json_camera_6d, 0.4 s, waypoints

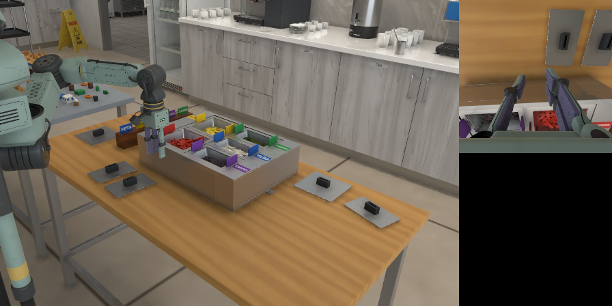R -238 -10 1365, -1 89 46, -69 -34 64, 38. Base. Camera 750, 2 -90 -44
{"arm": {"position": [-0.238, -0.010, 1.365], "rotation": [-0.727, 0.309, -0.613, -0.687, -0.339, 0.643], "gripper": 0.038}, "base": [0.000, 0.000, 0.000]}

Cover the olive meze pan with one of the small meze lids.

{"arm": {"position": [-0.343, 0.044, 1.409], "rotation": [-0.746, 0.282, -0.603, -0.666, -0.343, 0.663], "gripper": 0.038}, "base": [0.000, 0.000, 0.000]}
